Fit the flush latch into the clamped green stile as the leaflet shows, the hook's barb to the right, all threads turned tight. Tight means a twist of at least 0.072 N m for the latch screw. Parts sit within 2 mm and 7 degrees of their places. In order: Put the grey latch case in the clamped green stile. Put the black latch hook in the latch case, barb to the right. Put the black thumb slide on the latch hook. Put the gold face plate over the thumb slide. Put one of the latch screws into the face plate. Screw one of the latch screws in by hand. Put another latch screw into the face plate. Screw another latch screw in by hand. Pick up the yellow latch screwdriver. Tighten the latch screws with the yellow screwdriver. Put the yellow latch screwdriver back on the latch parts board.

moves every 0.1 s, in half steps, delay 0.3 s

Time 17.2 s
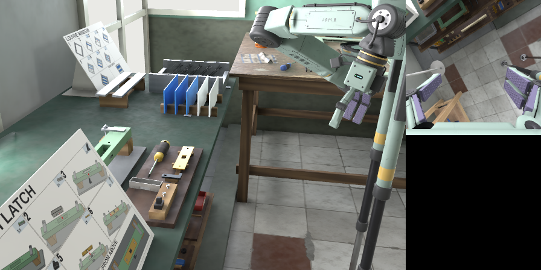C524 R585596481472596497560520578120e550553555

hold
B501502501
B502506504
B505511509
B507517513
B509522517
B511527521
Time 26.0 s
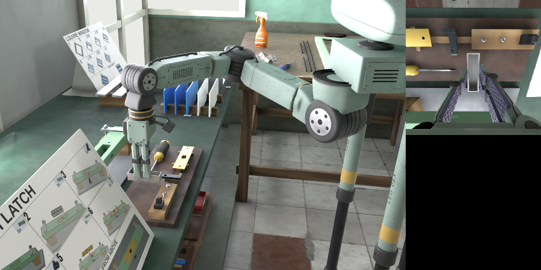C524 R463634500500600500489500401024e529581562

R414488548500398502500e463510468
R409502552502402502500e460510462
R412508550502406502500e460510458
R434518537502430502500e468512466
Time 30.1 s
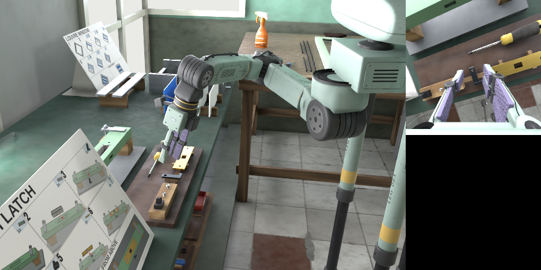C524 R480631510470595506549510587040e552589577

R508508498502492498500
R500500500
hold
hold
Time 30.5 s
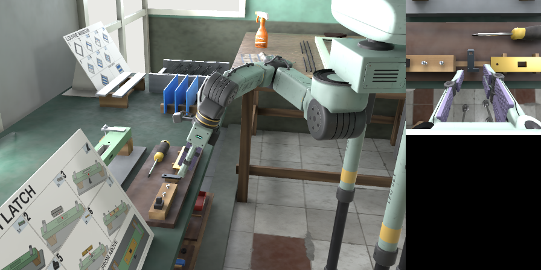C524 R491640508463593506518500598040e561593580

hold
R500500502
hold
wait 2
R498512500
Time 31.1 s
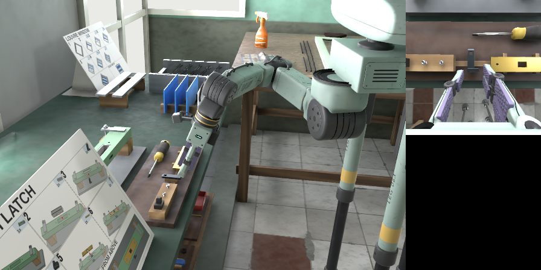C524 R491640508464593506518500598040e561593580

R498524498
R500528498
R500522500
R500514500
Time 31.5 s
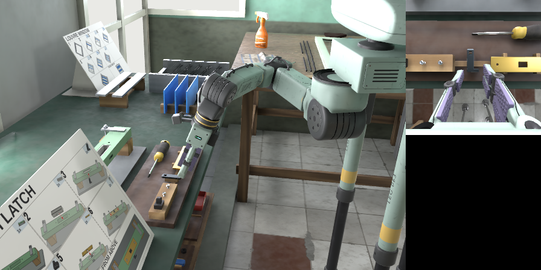C524 R491640508464593506518500598040e561594580

hold
hold
R500500500500500502477
hold
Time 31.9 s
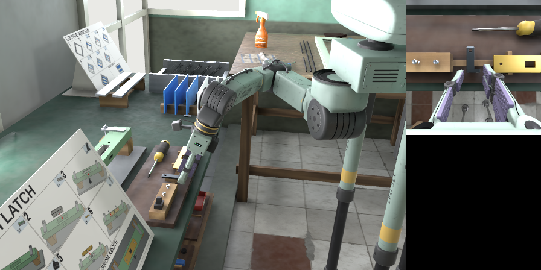C524 R491645508464593506518500598040e561596580

hold
hold
hold
hold
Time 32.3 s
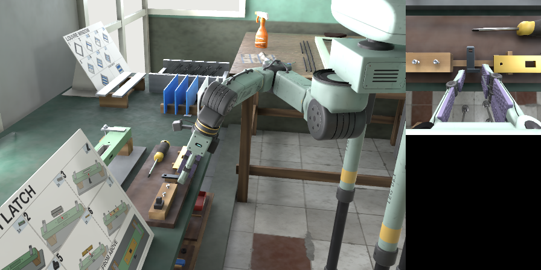C524 R491645508463593506518500598035e561597580

hold
hold
hold
hold
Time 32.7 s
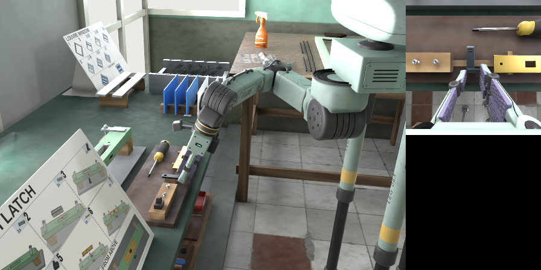C524 R491645508463593506518500598027e561597580

R498478502
R488458503
R457452510
R425460516e465472488
R407476522
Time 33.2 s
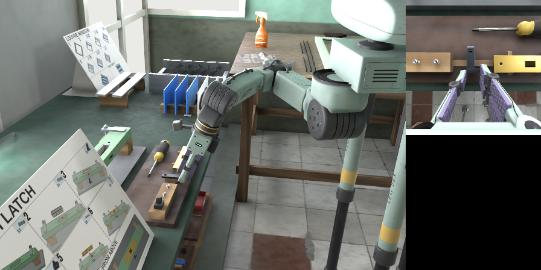C524 R491644508463593506518500598027e561596580

R397486525
R403496525
R411500522
R429500517
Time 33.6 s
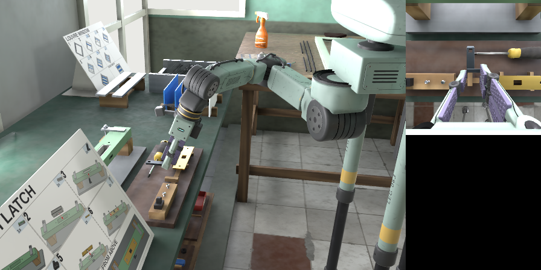C524 R480636510463593506518500598027e554591578

R451500510500498502500
R476500505
hold
R500500500
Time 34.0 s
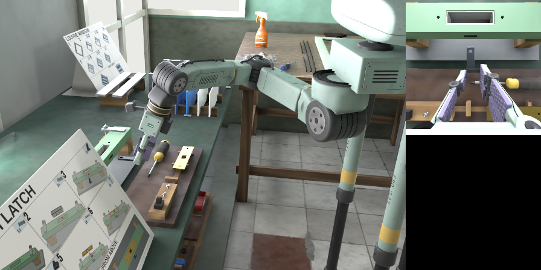C524 R458635515464593506518500598027e545592574

hold
R498500500
R490500502500502500500e496490498
R482500503e488492493
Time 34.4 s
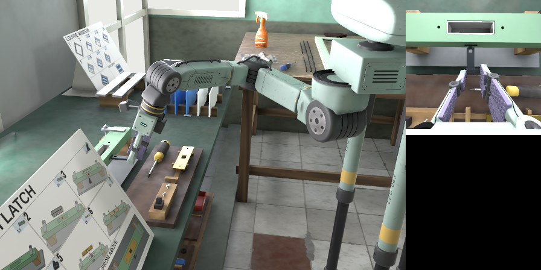C524 R455635516463593506517501599027e543592573

R478500505
R476500505
R476498505
R474500505
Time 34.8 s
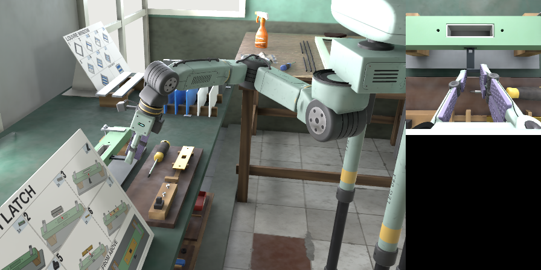C524 R453635516463593506517501598027e542591572

R476500503
R482500503
R490500502
hold
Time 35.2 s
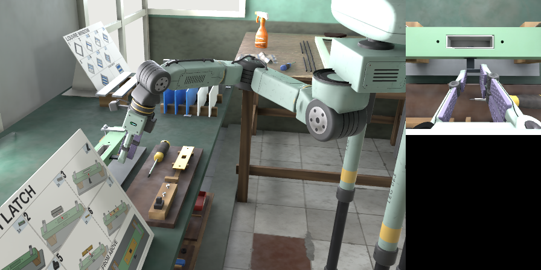C524 R448635517463593506517501598027e539591571

hold
R498500500502500500510
hold
R498500500500500502500
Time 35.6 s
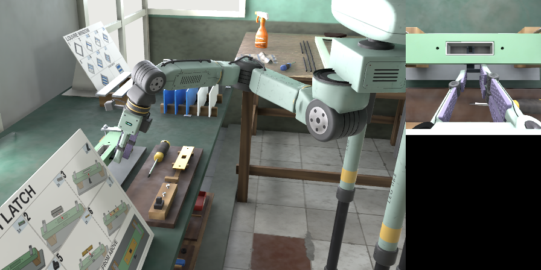C524 R445635518463593506518501598027e538592570

hold
hold
hold
hold
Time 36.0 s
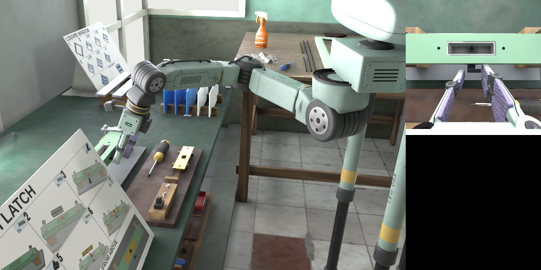C524 R445635517463593507518500598036e537591570

hold
R510482498
R524466493500500500485
R535464470500500502500e506474500
R541478446e498476496
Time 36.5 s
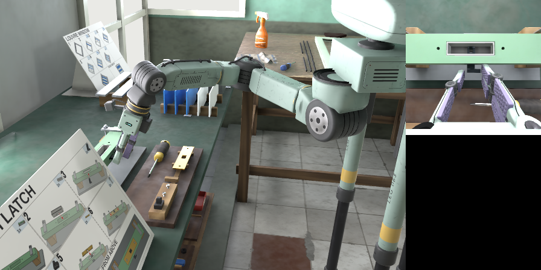C524 R445635517463593506518500598037e538592570

R544486426502498504500
R546488418502498504500
R548488416502500504500
R546490416500500504500
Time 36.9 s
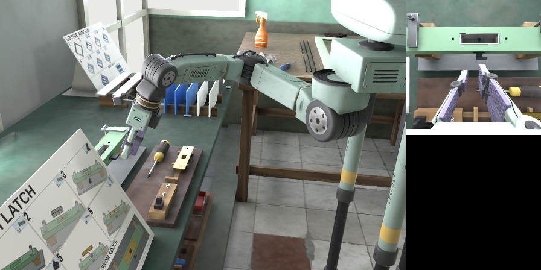C524 R452629511462592506518501598022e539587570

R548492412500500504500e463476470
R548498416500500504500
R548510418502500504500
R546522422
